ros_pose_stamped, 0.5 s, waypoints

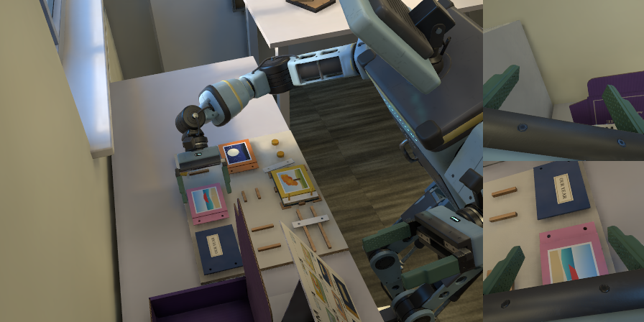R 627 -141 853, 0 76 -65, 100 0 -1, 110. L 430 464 1247, 99 7 -8, 3 -90 -44, 110. Base. Camera 693 872 1855, -12 -74 -66, -97 23 -8
right_pose: {position: {x: 0.6270, y: -0.1411, z: 0.8528}, orientation: {x: -0.645, y: -0.640, z: -0.293, w: 0.296}}
right_gripper: {position: 0.1100}
left_pose: {position: {x: 0.4297, y: 0.4644, z: 1.2471}, orientation: {x: -0.723, y: 0.139, z: -0.654, w: 0.176}}
left_gripper: {position: 0.1100}
base: {forward: 0.0000, left: 0.0000, turn_left: 0.000}

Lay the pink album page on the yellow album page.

right_pose: {position: {x: 0.6291, y: -0.1310, z: 0.8139}, orientation: {x: -0.645, y: -0.640, z: -0.293, w: 0.296}}
left_pose: {position: {x: 0.4298, y: 0.4644, z: 1.2471}, orientation: {x: -0.723, y: 0.139, z: -0.653, w: 0.176}}
base: {forward: 0.0000, left: -0.0001, turn_left: 0.000}
